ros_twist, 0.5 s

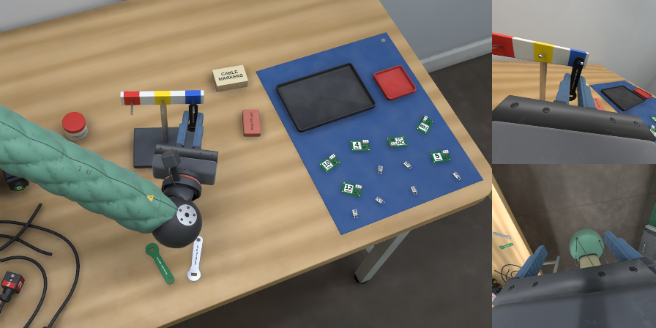R 640 51 293, 0 0 -100, 0 -100 0, 110. L 714 660 136, 55 84 0, 84 -55 -1, 14. Camera 447 103 1113, 28 39 -88, 88 -46 8

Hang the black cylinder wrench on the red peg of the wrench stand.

right_twist: {linear: {x: 0.000, y: 0.000, z: 0.000}, angular: {x: 0.00, y: 0.00, z: 0.00}}
right_gripper: {position: 0.110}
left_twist: {linear: {x: -0.010, y: -0.027, z: 0.008}, angular: {x: 0.00, y: 0.00, z: 0.00}}
left_gripper: {position: 0.000}
